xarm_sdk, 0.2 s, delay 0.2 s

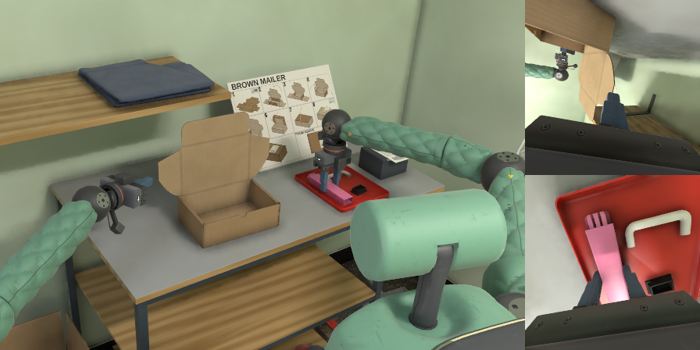R 951 -336 25, 0 0 -100, 21 -98 0, 37. L 897 241 163, 62 -77 -17, 78 63 0, 0. Base. Camera -507 529 972, 80 -35 -48, -37 -93 5
right.set_servo_cartesian([951.0, -336.2, 24.5, -179.9, 0.0, 12.4])
right.set_gripper_position(288)
left.set_servo_cartesian([897.0, 240.7, 163.1, -179.1, 80.1, 129.9])
left.set_gripper_position(0)
base.move(0.0, 0.0, 0.0)

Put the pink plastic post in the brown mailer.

right.set_servo_cartesian([950.1, -334.6, 57.6, -179.9, 0.0, 11.4])
right.set_gripper_position(243)
left.set_servo_cartesian([897.0, 240.6, 163.1, -179.1, 80.1, 129.9])
left.set_gripper_position(2)
